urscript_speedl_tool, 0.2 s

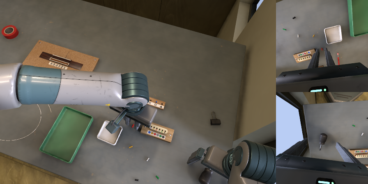R 246 676 51, 0 100 0, -86 0 51, 128. L 1 681 208, 0 100 0, -89 0 45, 23. Camera 716, 3 90 43, 100 -3 0

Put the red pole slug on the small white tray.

speedl(in_tool([0.000, 0.000, 0.000, 0.00, 0.00, 0.00]), a=5) # right
rq_move(0) # right
speedl(in_tool([-0.006, -0.006, 0.006, 0.00, 0.00, 0.00]), a=5) # left
rq_move(209) # left
